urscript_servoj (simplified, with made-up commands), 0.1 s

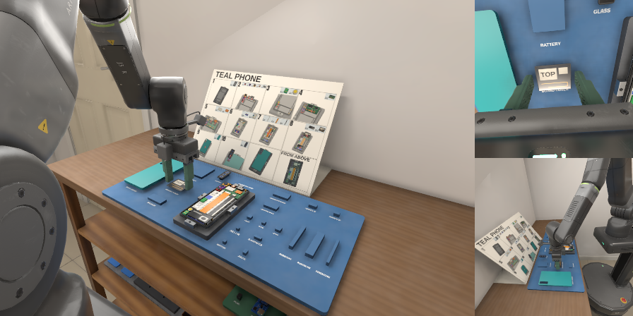R joints -31 52 91 0 37 37, 507 196 29, 0 -1 -100, -10 -100 1, 61. Torso joints 487. Camera 44 -223 384, 80 43 -43, 48 -88 1
servoj([-0.5471, 0.9087, 1.5921, -0.0030, 0.6457, 0.6477])
rq_move(114)
set_torso([0.487])

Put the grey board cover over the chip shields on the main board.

servoj([-0.5475, 0.9152, 1.5930, -0.0034, 0.6368, 0.6484])
